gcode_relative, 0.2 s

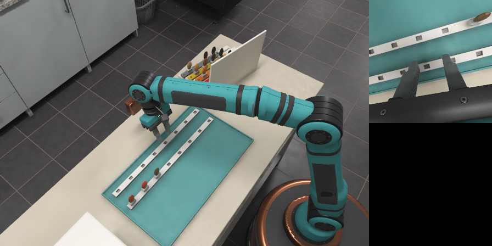R 663 359 125, -33 -3 -94, -9 100 -1, 38. Base. Camera 150 753 1096, 42 -41 -81, -70 -72 0

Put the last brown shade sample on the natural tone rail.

G91 G1 X-23.7 Y37.0 Z-7.5 A0.0 B0.2 C1.1 S37.9
